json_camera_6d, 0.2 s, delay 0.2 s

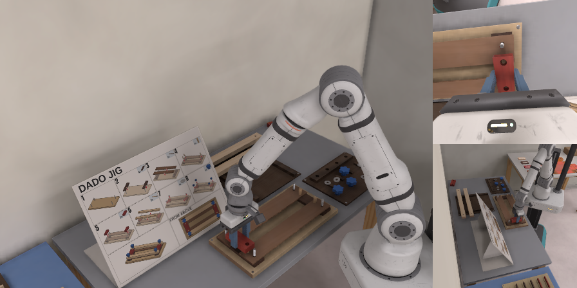R 70 285 1409, 4 83 55, -75 39 -54, 37. Base. Camera 1922, -4 -84 -55
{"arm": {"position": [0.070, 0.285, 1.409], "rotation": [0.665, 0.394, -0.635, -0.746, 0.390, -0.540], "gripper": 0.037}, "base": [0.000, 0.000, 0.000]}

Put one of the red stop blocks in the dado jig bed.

{"arm": {"position": [0.071, 0.295, 1.416], "rotation": [0.665, 0.391, -0.636, -0.746, 0.391, -0.539], "gripper": 0.027}, "base": [0.000, 0.000, 0.000]}
